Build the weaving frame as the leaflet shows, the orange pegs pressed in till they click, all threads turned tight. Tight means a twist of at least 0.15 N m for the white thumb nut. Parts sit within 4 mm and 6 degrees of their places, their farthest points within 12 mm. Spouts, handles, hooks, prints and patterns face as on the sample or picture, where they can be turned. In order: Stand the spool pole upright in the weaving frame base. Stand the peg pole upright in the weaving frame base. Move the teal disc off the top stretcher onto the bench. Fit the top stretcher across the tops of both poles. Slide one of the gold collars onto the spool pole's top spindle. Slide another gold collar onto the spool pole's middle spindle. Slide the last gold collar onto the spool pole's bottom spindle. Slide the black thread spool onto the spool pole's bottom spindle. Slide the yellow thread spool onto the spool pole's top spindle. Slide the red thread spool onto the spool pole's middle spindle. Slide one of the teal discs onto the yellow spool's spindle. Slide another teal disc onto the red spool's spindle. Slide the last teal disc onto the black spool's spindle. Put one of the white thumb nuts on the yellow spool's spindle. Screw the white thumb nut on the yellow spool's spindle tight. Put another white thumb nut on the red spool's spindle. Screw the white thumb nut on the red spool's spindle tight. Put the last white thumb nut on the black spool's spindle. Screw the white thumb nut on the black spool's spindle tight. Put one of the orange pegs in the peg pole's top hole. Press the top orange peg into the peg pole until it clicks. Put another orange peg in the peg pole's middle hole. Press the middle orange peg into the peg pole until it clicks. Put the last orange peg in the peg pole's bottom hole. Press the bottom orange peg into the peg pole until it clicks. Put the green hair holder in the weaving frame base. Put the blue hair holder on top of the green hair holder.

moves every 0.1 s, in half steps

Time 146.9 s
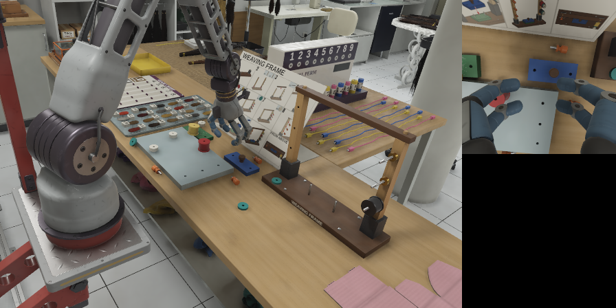C530 R508638511514598513570499429050t519467632i518533632m482533632r482467632e464503454

R425508603486510523500
R426508602485510522500
R426510602485512520500
R426510597486512518500
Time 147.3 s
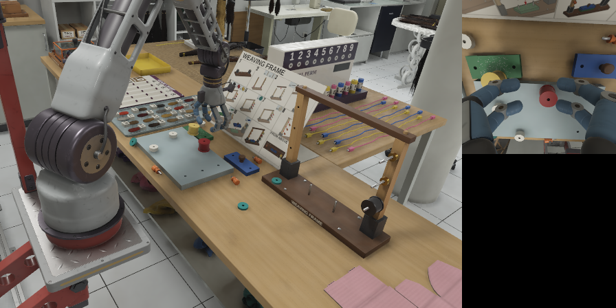C530 R492640532500600501564501423050t519467632i518533632m482533632r482467632e461512470

R431510590486510518500
R444508572489508515500
R467506545494506508500
R483500521498504504500
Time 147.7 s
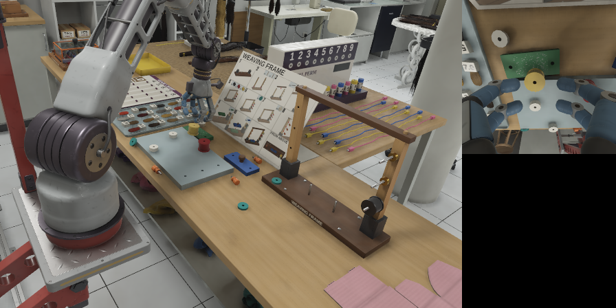C530 R480641547490599493559500419050t519467632i518533632m482533632r482467632e459521482

hold
hold
hold
hold
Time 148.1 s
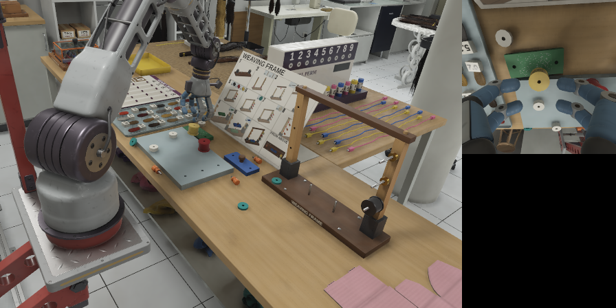C530 R479641548489599493558500419050t519467632i518533632m482533632r482467632e459522482

R500510500499500502500t500502499i500499499m500498499r500502499
R500522500t500501500i500499500m500499500r500501500
R500538500497498501500t500507498i500490497m500489497r500511497
R498546499t500501499i500499499m500499499r500501499
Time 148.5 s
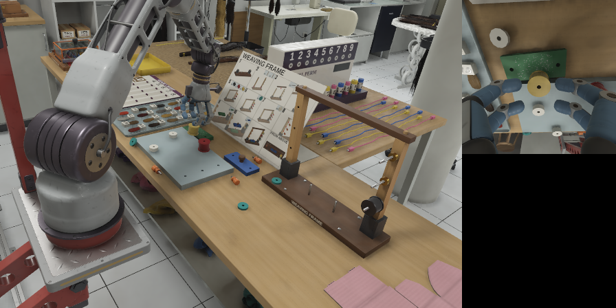C530 R479647548488599491559500419041t519471631i518528630m482528630r482472630e460524484

R500546500t500501499i500499499m500497499r500503499
R500534500t500500501m500502501r500498501
R500522500
R500510500t500501500
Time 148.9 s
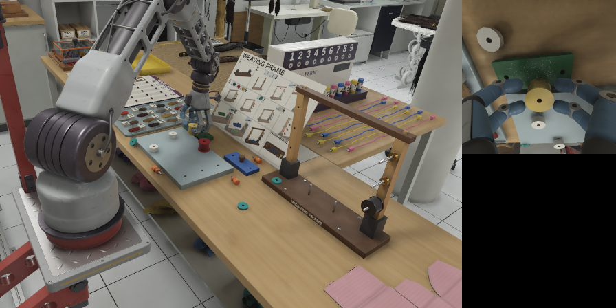C530 R479654548488599491559500419042t519471631i518529630m482529631r482471631e461528487

R500504500
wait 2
Rt500502500i500499500m500498500r500502500
Rt500505500i500495500m500495500r500505500
Rt500508500i500492500m500492500r500509500
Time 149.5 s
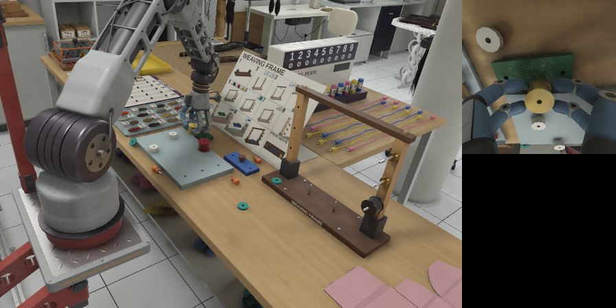C530 R479654548488599491559500419036t519475630i518526630m482526631r482474631e461529487

Rt500510500i500489500m500489500r500511500
Rt500508500i500489500m500489500r500511500
Rt500506500i500495500m500495500r500505500
Rt500494500i500499500m500499499r500501499
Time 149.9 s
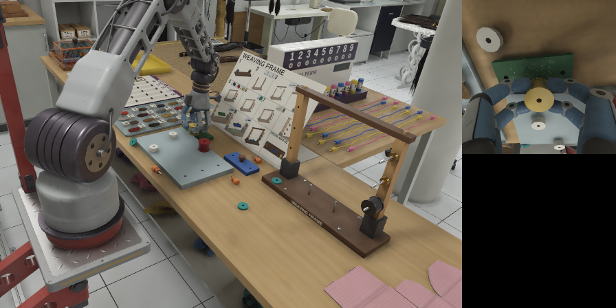C530 R479654548488599491559500419021t519482631i518519631m482519632r482482632e461529487

Rt500496498i500496498m500495497r500504497
Rt500499498i500494497m500493496r500507496
Rt500501498i500495497m500494497
Ri500495497
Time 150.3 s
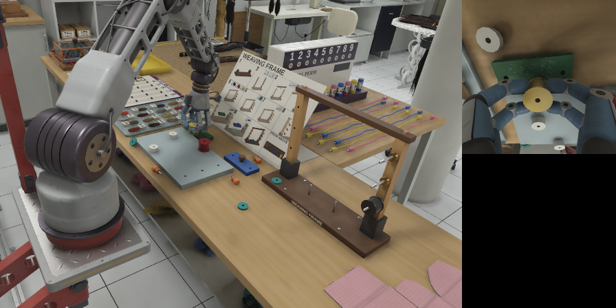C530 R479654548488599491559500419023t519479629i518518630m482516630r482481631e461529487

Rt500499500i500497498m500498499r500505497
hold
hold
R500498500
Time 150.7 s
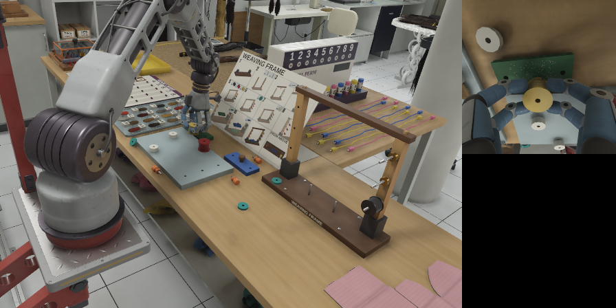C530 R479654548488599491559500419024t519478629i518518630m482516630r482481631e461529487

R500494500
R501482498
R503468497
R519454486504500495500
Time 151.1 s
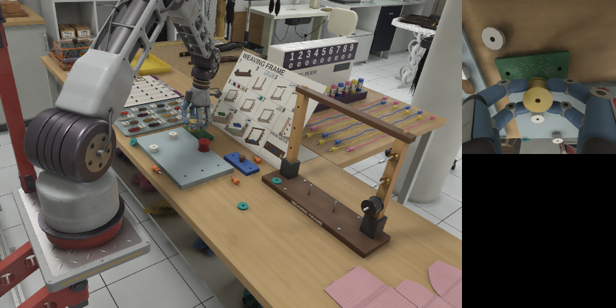C530 R479649548489599492559500419024t519478629i518518630m482516630r482481631e461527486

R538446470508500490500
R561448447514498482500
R581460429519496475500
R590464418520498473500
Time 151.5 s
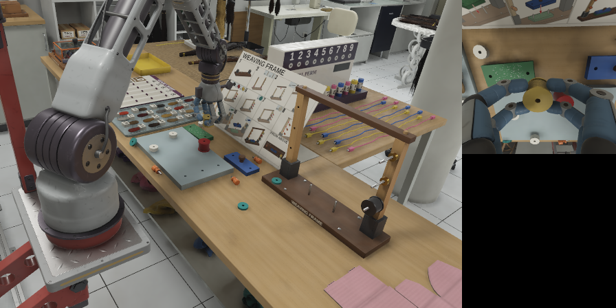C530 R494639536503600503561501420024t519478629i518518630m482516630r482481631e461514473

R592468412520498473500m500497499r500506498
R589466409522498472500t500501500i500496498r500507497
R588466406522498472500i500495498m500496498
R584468405520498473500r500508497
